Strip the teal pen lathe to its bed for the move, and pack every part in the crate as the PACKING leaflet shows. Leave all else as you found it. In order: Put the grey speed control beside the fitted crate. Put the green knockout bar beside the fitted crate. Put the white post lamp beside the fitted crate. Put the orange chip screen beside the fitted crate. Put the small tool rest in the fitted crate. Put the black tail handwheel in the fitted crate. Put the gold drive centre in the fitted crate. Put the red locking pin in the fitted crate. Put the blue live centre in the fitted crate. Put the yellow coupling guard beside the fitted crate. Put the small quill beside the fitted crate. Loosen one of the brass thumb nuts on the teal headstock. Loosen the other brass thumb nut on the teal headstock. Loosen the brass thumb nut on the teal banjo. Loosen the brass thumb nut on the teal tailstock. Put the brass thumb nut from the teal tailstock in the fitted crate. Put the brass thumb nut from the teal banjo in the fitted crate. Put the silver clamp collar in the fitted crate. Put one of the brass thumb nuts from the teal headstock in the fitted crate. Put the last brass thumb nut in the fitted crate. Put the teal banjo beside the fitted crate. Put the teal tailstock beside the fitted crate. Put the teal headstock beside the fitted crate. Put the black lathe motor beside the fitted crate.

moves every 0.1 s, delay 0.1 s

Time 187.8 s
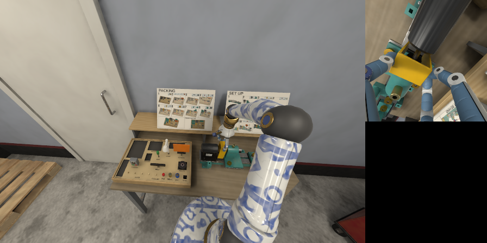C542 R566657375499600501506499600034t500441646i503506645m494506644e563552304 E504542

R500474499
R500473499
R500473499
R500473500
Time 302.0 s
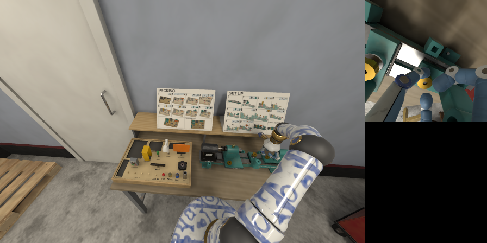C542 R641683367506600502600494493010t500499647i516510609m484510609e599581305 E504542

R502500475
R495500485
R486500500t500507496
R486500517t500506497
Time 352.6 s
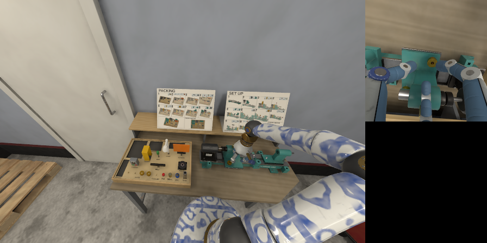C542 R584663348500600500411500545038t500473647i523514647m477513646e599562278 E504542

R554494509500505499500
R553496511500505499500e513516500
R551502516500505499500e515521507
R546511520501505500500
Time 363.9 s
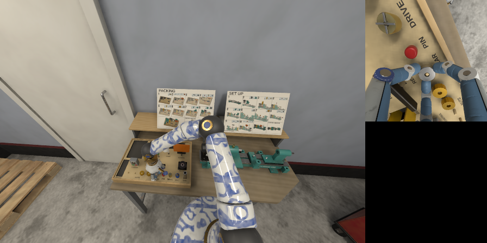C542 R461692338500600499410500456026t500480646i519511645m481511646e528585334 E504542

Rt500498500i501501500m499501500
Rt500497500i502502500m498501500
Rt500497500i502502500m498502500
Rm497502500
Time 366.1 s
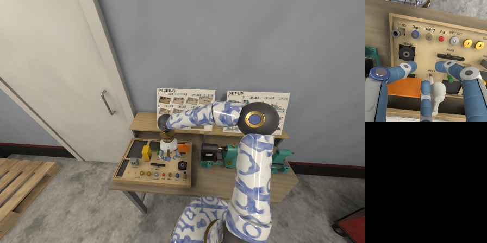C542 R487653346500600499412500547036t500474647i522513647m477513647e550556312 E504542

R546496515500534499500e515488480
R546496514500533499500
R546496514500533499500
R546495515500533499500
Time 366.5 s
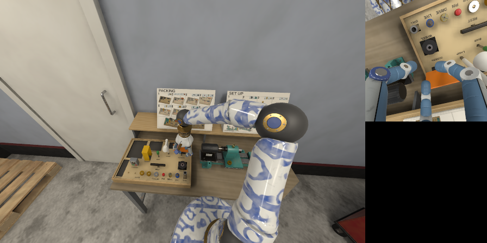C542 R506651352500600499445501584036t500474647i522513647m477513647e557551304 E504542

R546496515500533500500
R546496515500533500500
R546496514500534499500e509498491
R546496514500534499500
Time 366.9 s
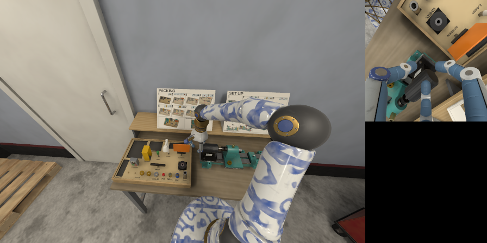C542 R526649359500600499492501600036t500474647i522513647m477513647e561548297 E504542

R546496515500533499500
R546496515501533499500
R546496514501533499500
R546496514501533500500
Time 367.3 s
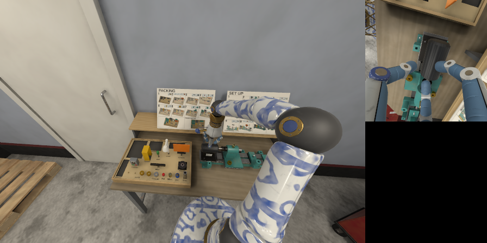C542 R545647365500600499541501591036t500474647i522513647m477513647e564548295 E504542

R546496515500533500500
R546496515500534499500e512507506
R545496514500534499500
R546496514500533500500
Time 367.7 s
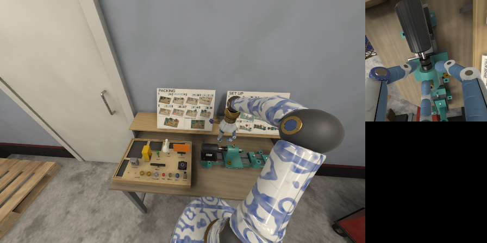C542 R565646371500600499580501560036t500474647i522513647m477513647e568550297 E504542

R546499515501533500500
R545503514501532499500
R540510512500529499500
R534518511500525499500
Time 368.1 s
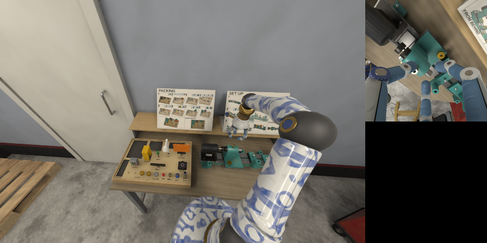C542 R584646377499600499599501516036t500474647i522513647m477513647e573555301 E504542

R527531509501520499500
R521541507501515499500e514520514
R512545504501509499500
R505543502501504500500
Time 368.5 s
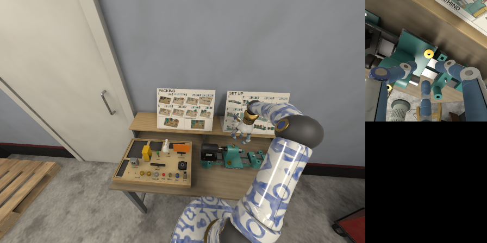C542 R595663381500600499599500488036t500474647i522513647m477513647e580565309 E504542

R500533500
R499521500
R500511500
hold
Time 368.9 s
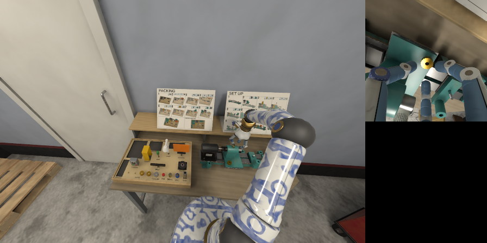C542 R596673381499600500599501487036t500474647i522513647m477513647e581569312 E504542

hold
hold
R500507499500500499500
R501514499
R501517500
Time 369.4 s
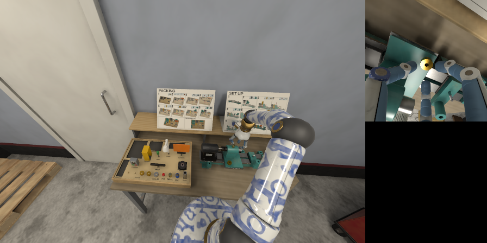C542 R596674381500600500599500487036t500474647i522513647m477513647e581570313 E504542

R501516500500500499500
R501514500
R500511500
R500506500
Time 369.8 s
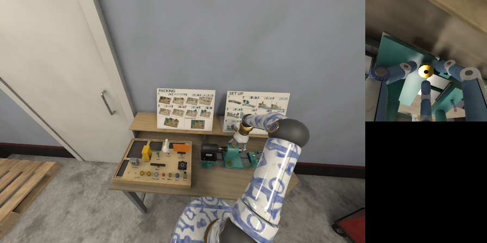C542 R596681381501600500599499487036t500474647i522513647m477513647e582573315 E504542

hold
hold
Rt500503500i498498500m503499500
Rt500506500i496497500m505498500
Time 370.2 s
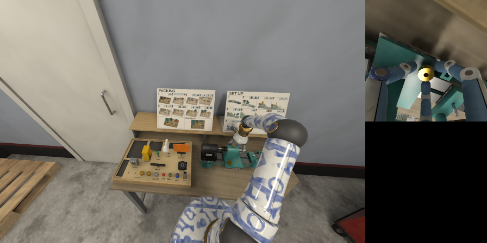C542 R596683381501600500599499487036t500474647i522513647m477513647e582573316 E504542

Ri496497500m505498500
Rt500506500i496498500m505497500
Rt500506500i495498500m505497500
Rt500501500i495498500m501499500
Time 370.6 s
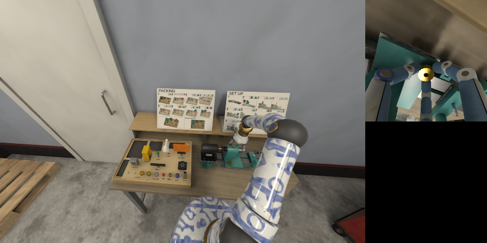C542 R596683381501600500599499487024t500480648i517510647m482511648e582573316 E504542

R500500500t500507496i492495496m509494495
Rt500520489i478487485m524486484
Rt500525486i472484479m530483479
Ri473485481m528483480
hold
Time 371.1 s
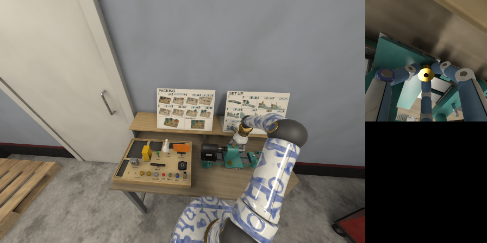C542 R596683381501600500599499487021t500482646i516509646m484510646e582573316 E504542

Rt500523488
hold
hold
R500499500500497500500
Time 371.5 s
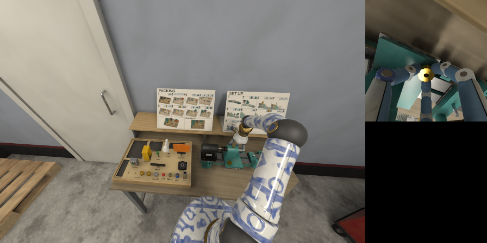C542 R596683381501600500599499487021t500482646i516509646m484510646e582574316 E504542

R500498500500493500500
R500497500500492500500
R500496500500492500500
R500493500500494500500t500525485i471481478m532483477e504499496
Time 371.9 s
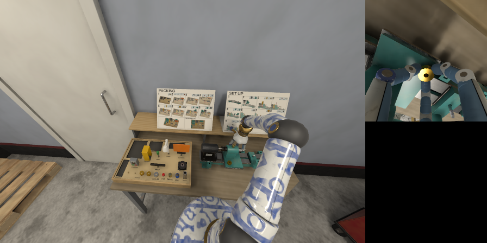C542 R596683381501600500600499496021t500482646i515510646m483509646e582574315 E504542

R500489499500496500500t500528483i469479474m535481473
R500489499t500523487i474483481m530484480
R500489500t500522488i475483482m528484481
R500493500
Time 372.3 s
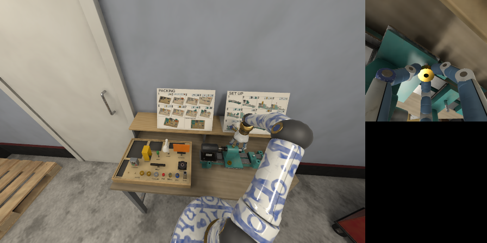C542 R596679381501600500600499501020t500482646i515509646m483510646e583572314 E504542

Rt500525485i471482478m532482477
Rt500528483i468480474m535481473
Rt500530480i465479470m537479469
R499497500t500528482i467480473m535480472
R500487500500499500500t500522487i473483480m529484480
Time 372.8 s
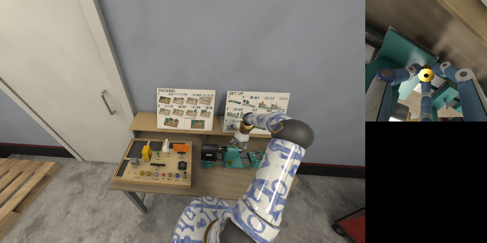C542 R596678381501600500600499501020t500483646i515509646m484510646e583572313 E504542

R499474500500498500500t500518491i478485485m525486485
R497460499500496500500t500516492i481486487m522488487
R492451497499494500500t500514493i483488489m519489489
R481450495499491500500t500513494i485489491m518490490
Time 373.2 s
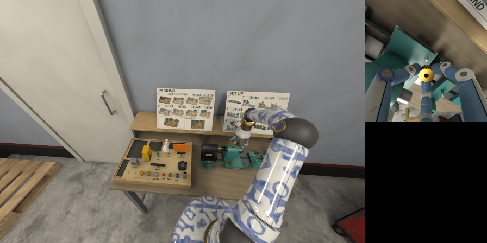C542 R595665381501600500600499506021t500482646i516509646m483510646e580564308 E504542

R469456493500489500500t500512495i486490492m516491492e485476482
R458468490500487500500t500512495i486491492m515491492e483478483
R450481487499486500500t500511495i487492493m514492493e481481486
R445491487499486500500
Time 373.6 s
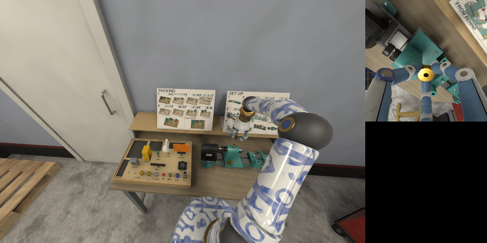C542 R584649378501600500598498520022t500481647i516509646m483510646e574556303 E504542

R444497487499487501500i488492493
R444499486499487501500m513493493
R444499486499487501500
R444499487499487500500t500510496i488493494
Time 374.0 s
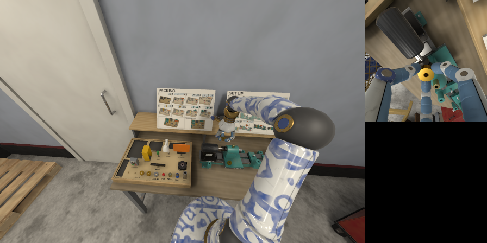C542 R557647371501600500591499541022t500481647i517509646m483510646e563549298 E504542

R444499487499487500500e485494498
R444499487500487501500m513493494
R444499487500487501500t500509496i490494495m511494495
R444499486499487501500t500510495i489493494m512493494
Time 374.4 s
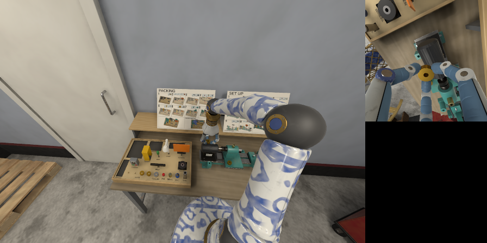C542 R536647366502600500583499556022t500481647i516509646m483510646e558547297 E504542

R444499486499486501500t500509496i490494495m511494495
R445499486500486501500t500507497i492495496m509495496
R445499487500487500500e485504509
R444499487500487500500e485506512
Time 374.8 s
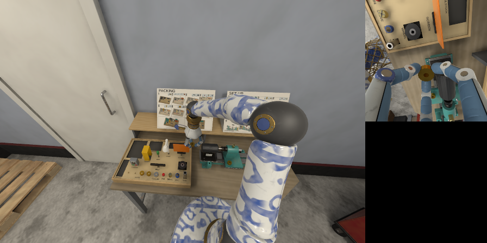C542 R513647360501600500570499572022t500481646i517509646m483510647e550547299 E504542

R444499487499487501500m509494496e483507514
R444498486499487501500e480508514
R445499486500487501500e478509514
R445499487500487501500e475511514
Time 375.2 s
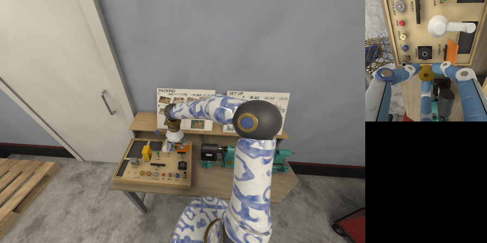C542 R486646354502600499553500585022t500481647i517509646m483510647e539551306 E504542

R444499487500487501500e473513515
R444499486500487500500e470515515
R445499486500487501500
R445499486500487501500
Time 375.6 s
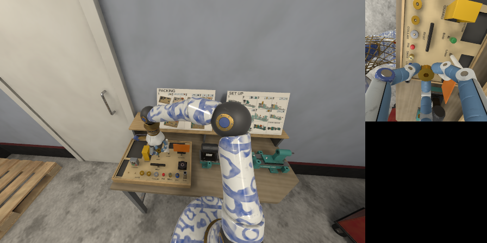C542 R465646349502600499537500593022t500481647i517509646m483510647e530555311 E504542

R445501486500487501500t500508497i491494496m510494495
R446507487500487501500t500509496i489493495m512493494
R449515488500488501500t500510496i488493494m513492493e461528509
R457528490500490500500e465531509
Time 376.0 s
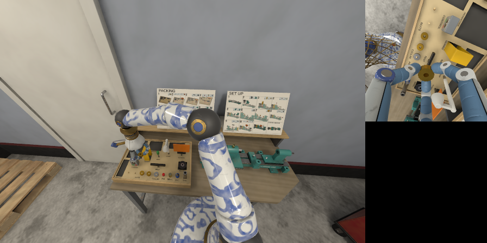C542 R442647343502600499519501598022t500481647i517509646m483510647e514564315 E504542

R467541492500492501500
R480550496500495501500
R491554499
R498553500501499501500
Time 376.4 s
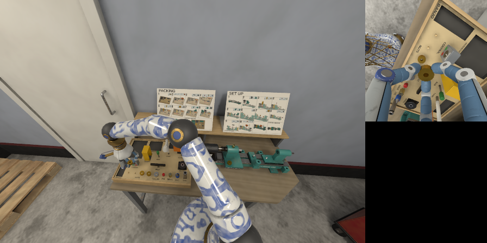C542 R427666339502600499507501600022t500481647i516509646m483510646e499580319 E504542

R501547500e494521509
R501535500
R501523501
R501511500
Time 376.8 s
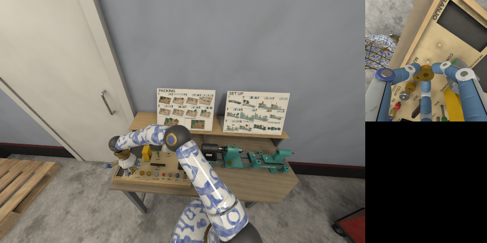C542 R426683339502600499506501600022t500481647i516509646m483510646e497586321 E504542

Rt500508497i492495496m509495496
R500499500
hold
R500500500
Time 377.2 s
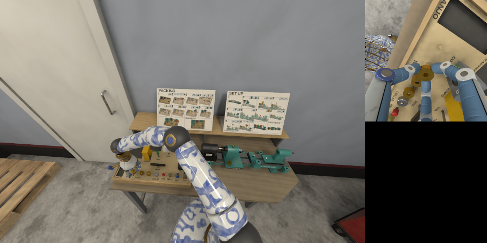C542 R426685339502600499506501600022t500481647i517509646m483510647e497587322 E504542

R500504501
R499507502
R499505502
hold
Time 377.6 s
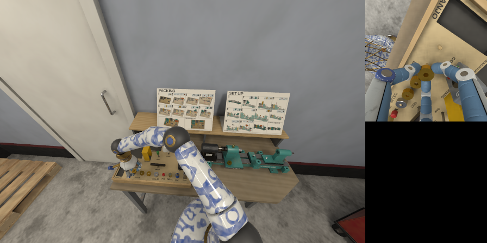C542 R426687340502600499506501600022t500481647i517509646m483510647e496589322 E504542

hold
R500501500
R500502500
R500503500
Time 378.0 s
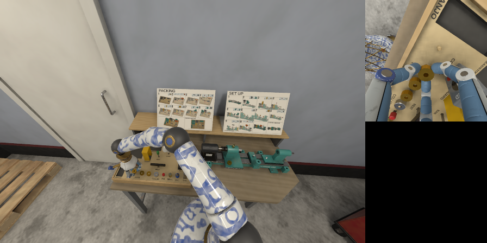C542 R426688340501600499506501600022t500481647i517509646m483510647e496589322 E504542

R500503500
R500504500
R500503500
R501502500
